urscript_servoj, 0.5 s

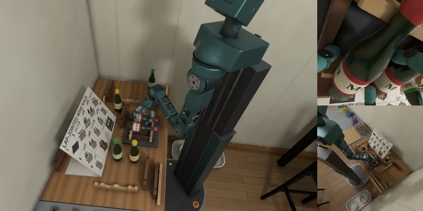R joints 84 -2 114 3 -89 -135, 189 -295 82, 47 17 -86, 43 81 40, 76, tips 0 -56 152, 37 21 152, -35 20 151. Torso joints 773. Base. Camera 568 420 1026, -40 -58 -71, -87 49 10
servoj([1.4632, -0.0352, 1.9862, 0.0441, -1.5455, -2.3539])
rq_move(124)
set_thumb([0.000, -0.056, 0.152])
set_index([0.037, 0.021, 0.152])
set_middle([-0.035, 0.020, 0.151])
set_torso([0.773])
set_base([0.000, 0.000, 0.0000])

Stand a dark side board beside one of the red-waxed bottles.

servoj([1.4889, 0.0084, 2.0874, 0.0550, -1.6901, -2.3700])
rq_move(104)
set_thumb([0.000, -0.053, 0.152])
set_index([0.045, 0.026, 0.152])
set_middle([-0.044, 0.026, 0.152])
